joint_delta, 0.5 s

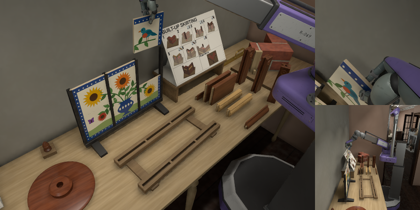R joints -59 110 228 -23 -79 35, 490 630 503, 2 0 -100, 93 37 2, 3, tips 16 35 122, 23 54 121, 2 52 121, -8 29 71, -16 29 62. Torso joints 708. Base. Camera -403 978 904, 68 -30 -68, -40 -92 0

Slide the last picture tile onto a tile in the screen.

R499502500500499500497t503525487i498487495m503489494r500500498l501500502 B500500500
